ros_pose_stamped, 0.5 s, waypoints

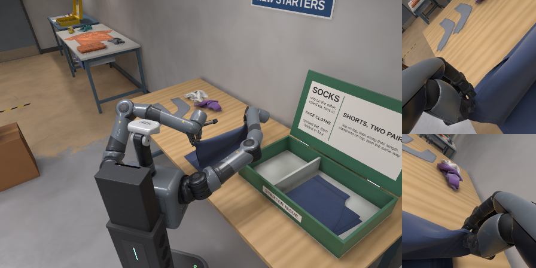R 793 -308 103, 29 18 -94, 81 48 34, 0, tips 15 44 121, 25 59 125, 6 59 125, -13 53 121. L 431 -94 183, -6 -5 -100, -76 -64 8, 0, tips 17 -46 120, 25 -59 124, 6 -58 124, -13 -52 121. Base. Camera -734 -531 1076, 78 28 -56, 29 -95 -6
right_pose: {position: {x: 0.7930, y: -0.3083, z: 0.1032}, orientation: {x: 0.485, y: 0.857, z: 0.152, w: 0.082}}
right_gripper: {position: 0.0000}
right_thumb: {thumb_x: 0.0150, thumb_y: 0.0437, thumb_z: 0.1212}
right_index: {index_x: 0.0246, index_y: 0.0592, index_z: 0.1249}
right_middle: {middle_x: 0.0056, middle_y: 0.0594, middle_z: 0.1247}
right_ring: {ring_x: -0.0131, ring_y: 0.0526, ring_z: 0.1215}
left_pose: {position: {x: 0.4314, y: -0.0944, z: 0.1827}, orientation: {x: 0.905, y: -0.423, z: -0.014, w: 0.035}}
left_gripper: {position: 0.0000}
left_thumb: {thumb_x: 0.0166, thumb_y: -0.0460, thumb_z: 0.1203}
left_index: {index_x: 0.0246, index_y: -0.0590, index_z: 0.1243}
left_middle: {middle_x: 0.0056, middle_y: -0.0579, middle_z: 0.1242}
left_ring: {ring_x: -0.0131, ring_y: -0.0525, ring_z: 0.1212}
base: {forward: 0.0000, left: 0.0000, turn_left: 0.000}

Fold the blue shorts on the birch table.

right_pose: {position: {x: 0.8169, y: -0.2807, z: 0.1163}, orientation: {x: 0.515, y: 0.833, z: 0.174, w: 0.108}}
right_thumb: {thumb_x: 0.0221, thumb_y: 0.0760, thumb_z: 0.1021}
right_index: {index_x: 0.0227, index_y: 0.0348, index_z: 0.1136}
right_middle: {middle_x: 0.0056, middle_y: 0.0469, middle_z: 0.1189}
right_ring: {ring_x: -0.0131, ring_y: 0.0522, ring_z: 0.1213}
left_pose: {position: {x: 0.4728, y: -0.0416, z: 0.2122}, orientation: {x: 0.906, y: -0.423, z: 0.000, w: 0.002}}
left_thumb: {thumb_x: 0.0226, thumb_y: -0.0757, thumb_z: 0.1023}
left_index: {index_x: 0.0226, index_y: -0.0359, index_z: 0.1133}
left_middle: {middle_x: 0.0056, middle_y: -0.0463, middle_z: 0.1188}
left_ring: {ring_x: -0.0131, ring_y: -0.0524, ring_z: 0.1212}
base: {forward: 0.0005, left: 0.0000, turn_left: -0.001}
